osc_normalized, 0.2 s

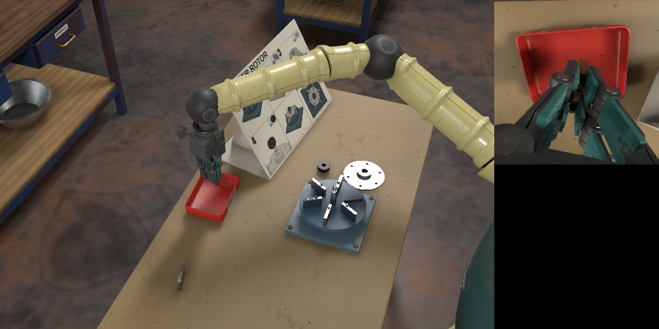R 879 -67 924, -1 0 -100, -30 -95 1, 7. Base. Camera 362 902 2030, 28 -66 -70, -93 -37 -2

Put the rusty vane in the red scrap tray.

[0.001, -0.001, -0.070, 0.000, 0.000, 0.000, 1.00, 0.000, 0.000, 0.000]
